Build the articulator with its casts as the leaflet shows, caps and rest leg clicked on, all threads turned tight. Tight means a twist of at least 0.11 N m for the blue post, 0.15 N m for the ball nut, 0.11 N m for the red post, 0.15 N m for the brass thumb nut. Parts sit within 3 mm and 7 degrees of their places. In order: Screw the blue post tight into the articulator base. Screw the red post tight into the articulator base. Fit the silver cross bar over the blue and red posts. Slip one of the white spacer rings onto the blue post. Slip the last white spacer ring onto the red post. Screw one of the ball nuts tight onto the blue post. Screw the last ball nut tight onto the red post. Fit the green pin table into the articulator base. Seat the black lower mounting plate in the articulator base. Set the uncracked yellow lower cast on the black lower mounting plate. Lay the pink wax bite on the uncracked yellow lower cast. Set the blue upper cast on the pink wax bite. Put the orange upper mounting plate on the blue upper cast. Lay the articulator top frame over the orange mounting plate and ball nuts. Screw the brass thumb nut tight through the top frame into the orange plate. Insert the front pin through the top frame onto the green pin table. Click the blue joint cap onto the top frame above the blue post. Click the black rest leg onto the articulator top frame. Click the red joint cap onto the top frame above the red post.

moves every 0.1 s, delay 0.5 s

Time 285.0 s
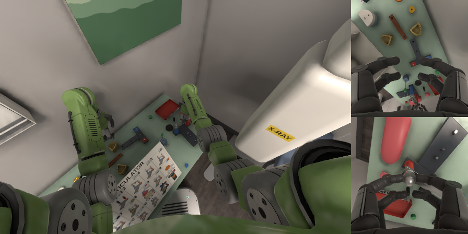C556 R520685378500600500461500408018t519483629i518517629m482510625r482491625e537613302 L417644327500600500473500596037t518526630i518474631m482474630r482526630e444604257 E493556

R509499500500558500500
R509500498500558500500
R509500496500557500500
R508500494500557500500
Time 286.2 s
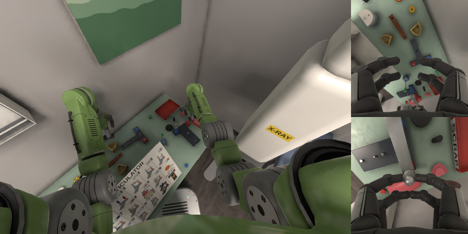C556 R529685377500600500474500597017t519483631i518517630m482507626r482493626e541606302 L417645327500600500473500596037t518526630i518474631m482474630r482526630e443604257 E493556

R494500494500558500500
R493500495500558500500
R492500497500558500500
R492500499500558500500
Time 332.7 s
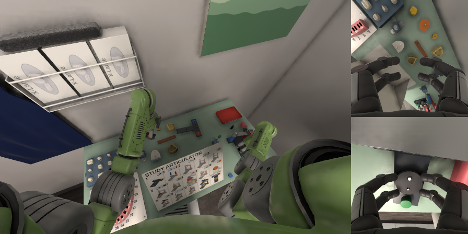C556 R619709328497600498593503536043t518470636i518529632m482528632r482471632e572622275 L472649331500600500527500596037t518526630i518474631m482474630r482526630e455608258 E493556

hold
hold
hold
hold
R500499498t500506497i500492498m500493498r500508498
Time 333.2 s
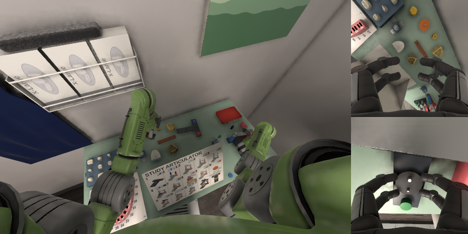C556 R619710328497600498593503537043t518469636i518528632m482528632r482470632e572622275 L472649331500600500527500596037t518526630i518474631m482474630r482526630e455608258 E493556

R500498498t500499500i500499500m500499500r500501500
R500496498t500499501i500501500m500501500r500499500
R500495499t500498503i500502500m500502500r500498500
R499495499t500498503i500503500m500503500r500497500
R499495499t500497504i500504500m500504500r500496500
R499495499t500493506i500509507m500510507r500492507
R499495499t500496502i500507507
R499494499t500498498m500506505r500496505
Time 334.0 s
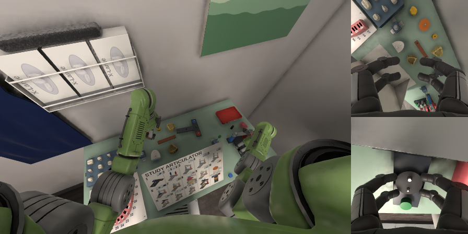C556 R619709328497600498593503536045t519468636i518529632m482528632r482470632e572622275 L472650331500600500527500596037t518526630i518474631m482474630r482526630e455608258 E493556

R500492500m500501501
R500492499r500501500
R499494499t500500499m500499500
R499496499
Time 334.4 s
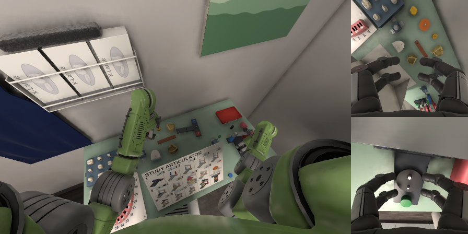C556 R619708328497600498593503537058t519462642i518536636m482536636r482463636e572622275 L472649331500600500527500596037t518526630i518474631m482474630r482526630e455608258 E493556

hold
hold
hold
Rt500498501i500501501m500502501r500499501
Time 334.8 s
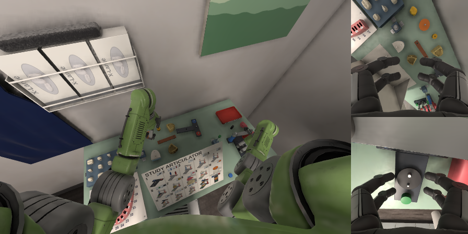C556 R619705328497600498593503537060t519462640i518538639m482539639r482461639e571621274 L472649331500600500527500596037t518526630i518474631m482474630r482526630e455608258 E493556

Rt500489505i500510505m500510505r500490505
Rt500476508i500522508m500523508r500477508
Rt500470506i500528506m500530506r500470506
Rt500480503i500525502m500525503r500475503
R499499499t500487500
Rm500504500
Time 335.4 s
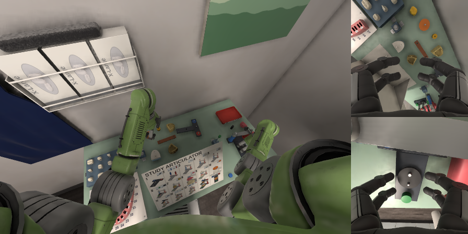C556 R619705328497600498593503537066t519459641i518541641m482541641r482459640e572621274 L472649331500600500527500596037t518526630i518474631m482474630r482526630e455608258 E493556

Rt500497499
hold
R499496499t500510500i500494501m500495500r500506500 L496499500500499500500
R499490499t500513500i500488500m500489500r500512500 L491498501500498500500
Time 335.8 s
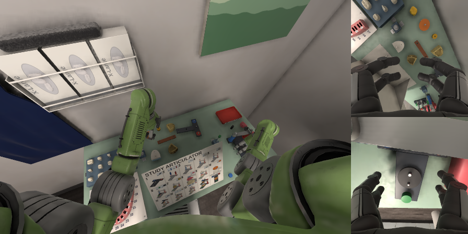C556 R619705328497600498593503537126t519429647i518573647m482574647r482426647e572621274 L472649331500600500527500596037t518526630i518474631m482474630r482526630e455608258 E493556

R498478499500499500500t500511500i500488500m500489500 L482498504500495500500e497504505
R497465500500497500500t500507499i500490499m500490499r500510499 L471500508500491500500
R495452502500492500500t500505499i500489499m500490499r500510499 L459503509500487500500
R492442504500485500500t500505500i500488500m500490500r500511500 L447507506500484500500
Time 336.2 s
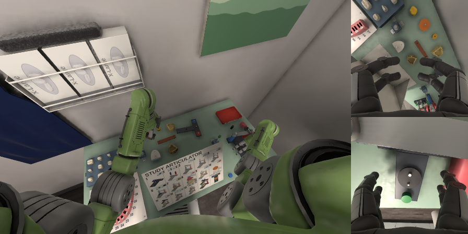C556 R619704328497600498593503536126t519429647i518573647m482572647r482427647e571621274 L471649331500600500526500597037t518526630i518474631m482474630r482526630e455608258 E493556

R481446509500481501500t500505500i500488500m500489500r500512500 L441511498501483500500
R464460517500480501500t500507500i500494500m500489500r500510500 L441515489501482500500
R450477524500479501500t500507500i500495500m500496500r500505500 L443518483500481501500
R443488528501479501500t500508500i500496500m500496500r500504500 L444519480500481501500
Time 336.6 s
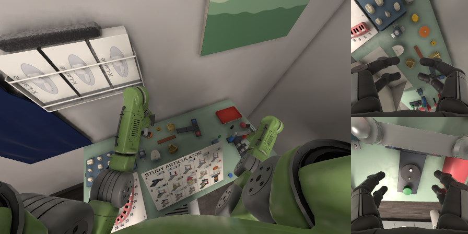C556 R618691329498600498591503541099t519442646i518557646m482558647r482442647e569617272 L460649334500600500514500599037t518526630i518474631m482474630r482526630e453609260 E493556

R441495529501479501500t500498500i500495500m500496500r500504500 L445521478500482501500e491509488
R440499529500479501500t500503500i500487499m500486499r500513499 L446523477500482501500
R440502529501480501500t500502500i500499500m500499500r500501500 L448525476500482501500
R441506528501480501500t500506500i500497500m500497500r500503500 L449526476500482501500
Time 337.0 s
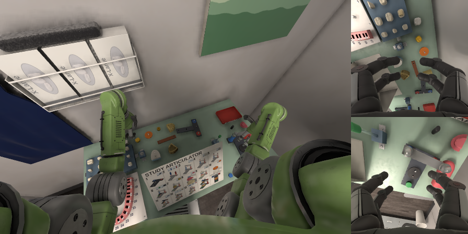C556 R606674336498600498576503565081t519450646i518547646m482546647r482454647e564611272 L436655331501600500488500599037t518526630i518474631m482474630r482526630e448613258 E493556

R440511525501479501500t500503500i500506500m500506500r500494500 L450527475500482501500
R441515524501479501500i500504500r500496500 L452528475500482501500
R441517523501480501500e484508518 L457528477500483501500e495506498
R441518523501480501500 L464526480500485501500
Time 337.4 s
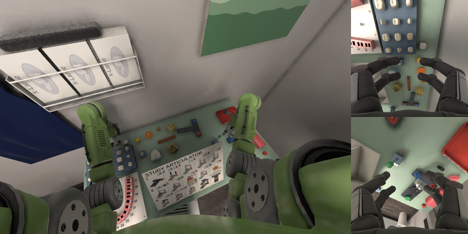C556 R581673348499600498553502585069t519453646i518538646m482538646r482462646e558611276 L414665322501600500462500593037t518526630i518474631m482474630r482526630e444618253 E493556

R441518522501480501500 L475520485500489500500
R441518523501479500500 L485513491500493501500
R441518522502479500500 L493508495
R440517519502480501500 L497503498500499501500
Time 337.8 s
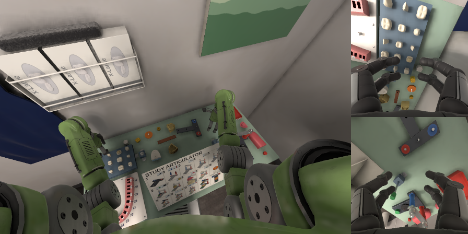C556 R556679359499600498526502597071t519456646i518543646m482543646r482457646e552613283 L394677313500600500440500580037t518526630i518474631m482474630r482526630e440622251 E493556

R439517513501480501500 L500500499
R438517507501479501500
R442516501501481501500
R450513497501484501500
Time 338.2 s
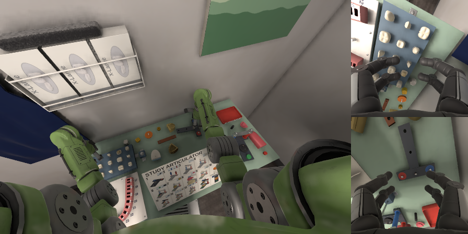C556 R532686369500600498496502600071t519456646i518543646m482544646r482457646e543613294 L386684308500600500431500572037t518526630i518474631m482474630r482526630e438623251 E493556

R462510496501487501500
R475507496501491501500
R487504497501495501500
hold
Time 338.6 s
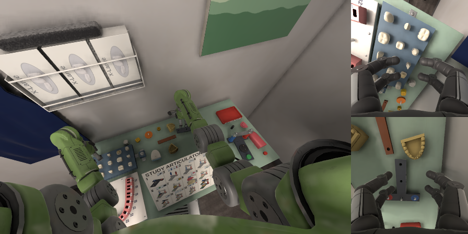C556 R506693372500600499468501595071t519456646i518543646m482544646r482457646e531610303 L386684308500600500431500572037t518526630i518474631m482474630r482526630e438623251 E493556

hold
hold
hold
hold
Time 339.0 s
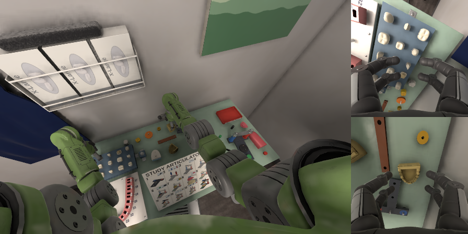C556 R494697371500600499455501589071t519456646i518543646m482544646r482457646e524609305 L386684308500600500431500572037t518526630i518474631m482474630r482526630e439623251 E493556

hold
hold
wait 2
R503499499 L502498499
hold
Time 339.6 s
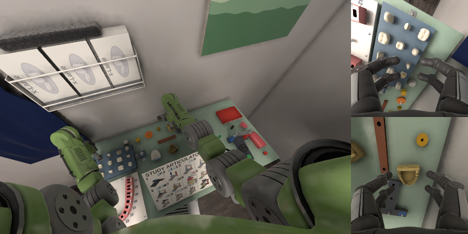C556 R494697372500600500454500589071t519456646i518543646m482544646r482457646e524609305 L386684308500600500431500572037t518526630i518474631m482474630r482526630e439623251 E493556

hold
R501499499
hold
R501500499e498492504 Le499495501
R501504498e497493505
R501510498500499500500e497498505 Le499497501
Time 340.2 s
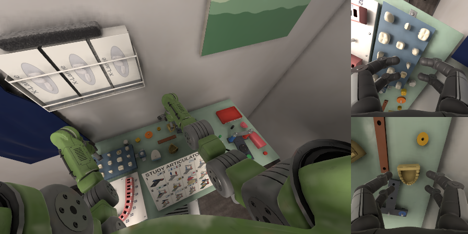C556 R494697372500600500454500589071t519456646i518543646m482544646r482457646e524609305 L386684308500600500431500572037t518526630i518474631m482474630r482526630e439623251 E493556

R501520497
R501523499
R501520499
R501513499
R501506499e497494507
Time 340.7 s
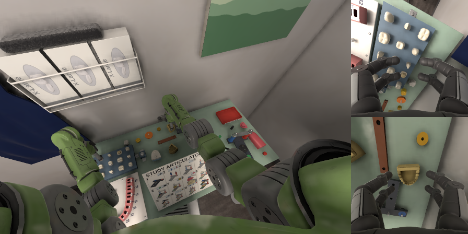C556 R494700371500600499454500589071t519456646i518544646m482544646r482457646e524608306 L386685308500600500431500572037t518526630i518474631m482474630r482526630e439623251 E493556

hold
Rr500501501
hold
L501499500
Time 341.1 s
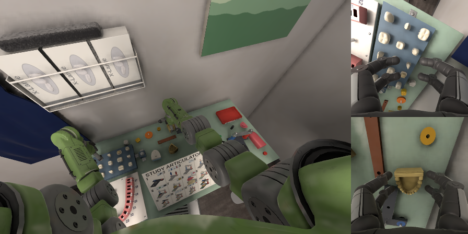C556 R494708372500600500454500589071t519456646i518544646m482544646r482455646e522607310 L386684308500600500431500572037t518526630i518474631m482474630r482526630e439623251 E493556

R502501497e503506495
R502498497r500502502e504509492
R502497498e504508493
Re502504496
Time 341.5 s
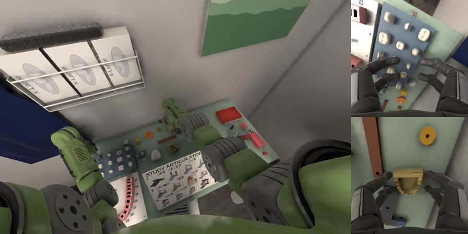C556 R494708372500600499454501589071t519456646i518544646m482544646r482455646e521606312 L386684308500600500431500572037t518526630i518474631m482474630r482526630e439623252 E493556

hold
Rr500500499
Rt500502500i500497500m500498500r500501499
Rt500508500i500492500m500492500r500506499
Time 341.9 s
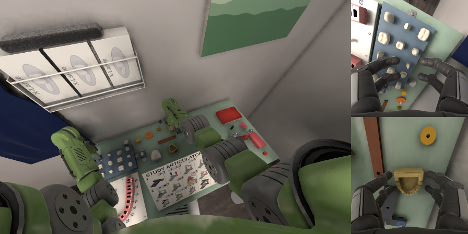C556 R494708371500600499454501589071t519456646i518544646m482544646r482456647e522609309 L386685308500600500431500572037t518526630i518474631m482474630r482526630e439623251 E493556

Rt500512500i500488500m500488500r500512500
Rt500512500i500488500m500488500r500512500
Rt500498500i500501500m500488500r500512500
Rt500505499i500491499m500494499r500506499
Rt500513497i500480496m500487496r500513496
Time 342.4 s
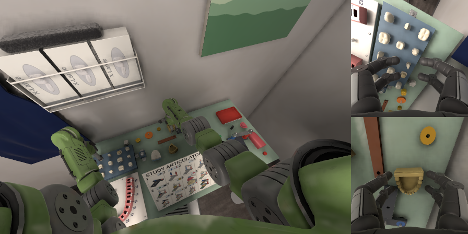C556 R494708371500600500454500589069t519457647i518542646m482543646r482458647e523609309 L386685308500600500431500572037t518526630i518474631m482474630r482526630e439623251 E493556

Rt500522495i500470492m500479493r500521492
Rm500481494r500520493
R501494499t500520495r500518494
R501487498
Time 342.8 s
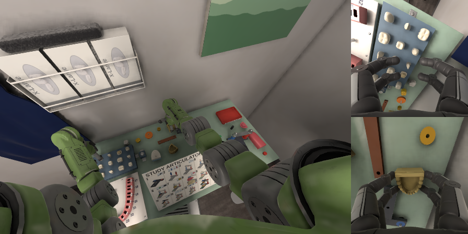C556 R494708371500600500454500589059t519463647i518538647m482529647r482471647e523609309 L386685308500600500431500572037t518526630i518474631m482474630r482526630e439623251 E493556

R504475498500501500500
R510465495500503500500e511508482
R527464490500509500500e521512475 Le499503501
R545470484500517500500
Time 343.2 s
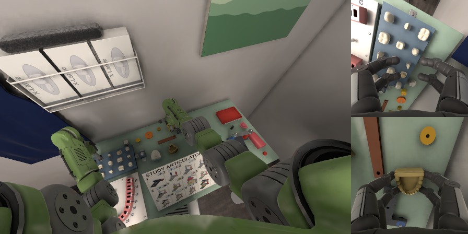C556 R494708371500600500454500589055t519465646i518536646m482526645r482474645e523609309 L386685308500600500431500572037t518526630i518474631m482474630r482526630e439623251 E493556

R555475481500521500500
R558476481500522500500
R558477480499523499500
R558477481499523499500
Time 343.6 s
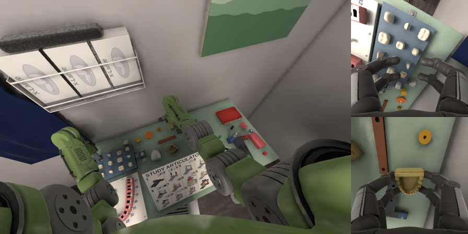C556 R497698370500600500456500590055t519465646i518536646m482526645r482474645e528614300 L386685308500600500431500572037t518526630i518474631m482474630r482526630e439624251 E493556

R558476481499523499500
R557477480499523500500
R557477480499523500500
R558477481499523499500
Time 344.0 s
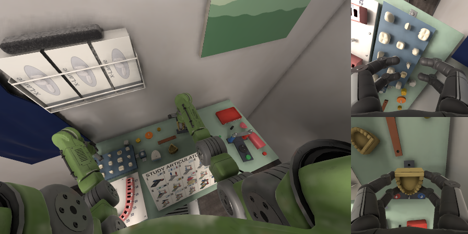C556 R518687363499600501484499599055t519465646i518536646m482526645r482474645e540617287 L386686308500600500431500572037t518526630i518474631m482474630r482526630e438625251 E493556

R558477481499523499500
R558478480500522499500m500483495r500517495
R559485480500522499500
R561493479499523500500
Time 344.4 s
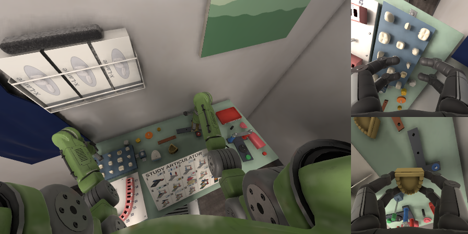C556 R542678355499600500517500598055t519465646i518536646m482526645r482474645e548616276 L386686308500600500431500572037t518526630i518474631m482474630r482526630e438625251 E493556

R562499479499523500500
R562501479499523499500
R561503479500523499500e515502500
R560506479500523499500e517504502
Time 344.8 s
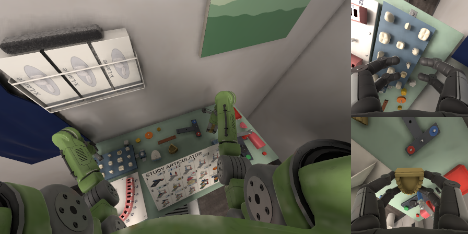C556 R565669347500600501547500588055t519465646i518536646m482526645r482474645e554612270 L386686308500600500431500572037t518526630i518474631m482474630r482526630e438625252 E493556

R556517480500522499500e517508503 Le500501500
R550529482500522499500
R539542486500522499500
R528548490500521499500
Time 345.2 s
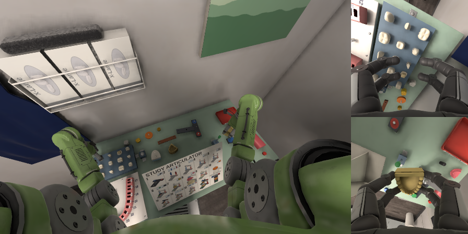C556 R591668339499600500573501568055t519465646i518536646m482526645r482474645e560612269 L386685308500600500431500572037t518526630i518474631m482474630r482526630e438625252 E493556

R517544493500516499500
R510534495500512499500
R505524497i500471491r500516496
R502516498
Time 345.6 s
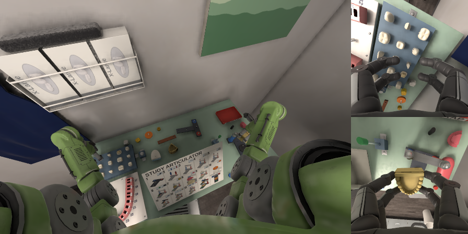C556 R612676332499600500591501541055t519465646i518536646m482526645r482474645e567614271 L386684309500600500431500572037t518526630i518474631m482474630r482526630e438624252 E493556

R500508499
hold
hold
hold
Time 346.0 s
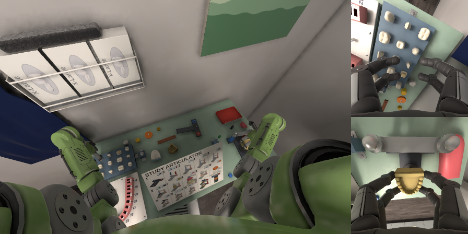C556 R619693329499600500598501521055t519465646i518536646m482526645r482474645e569619272 L386684308500600500431500572037t518526630i518474631m482474630r482526630e438624251 E493556

hold
hold
hold
hold
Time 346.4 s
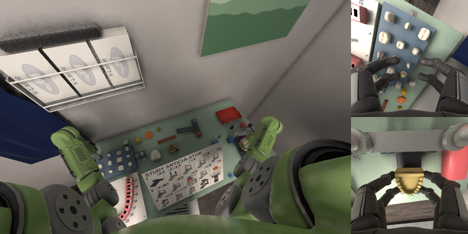C556 R619696329499600500598501521055t519465646i518536646m482526645r482474646e570619272 L386684308500600500431500572037t518526630i518474631m482474630r482526630e438624252 E493556

hold
R499499499
R498499499
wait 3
R499499500499500499500
R498500500497500499500
R497502501496500499500
R498504500498499499500
